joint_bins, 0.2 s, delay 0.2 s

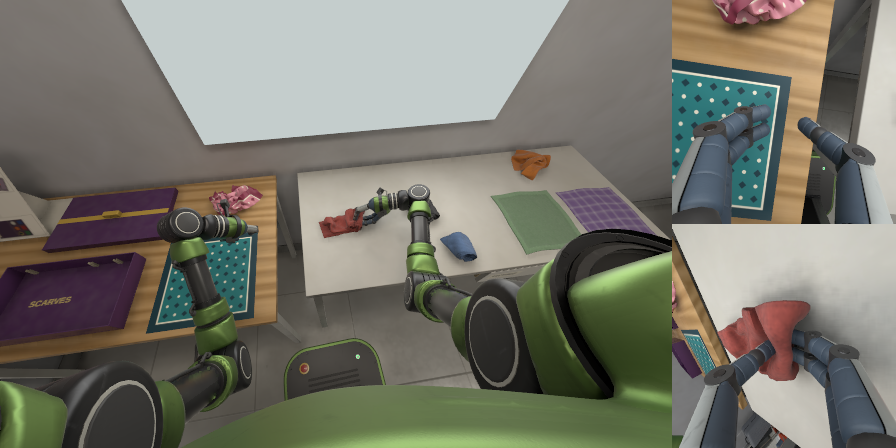R joints 20 19 72 77 -97 89, 592 -203 825, 13 59 -80, -17 -78 -60, 11, tips 0 -17 147, 12 12 147, -12 12 148. L joints 10 5 120 45 -105 92, 538 215 932, 39 1 -92, 1 -100 0, 30, tips 0 24 145, 12 -23 146, -12 -23 147. Torso joints 597. Base. Head -11 57. Camera 102 -13 1589, 53 -10 -84, -19 -98 0

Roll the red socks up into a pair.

127 127 135 124 125 133 0 128 128 128 128 127 128 128 126 129 128 128 128 128 128 128 60 128 128 128 128 128 128 128 128 128 128 128 128 128 128 128
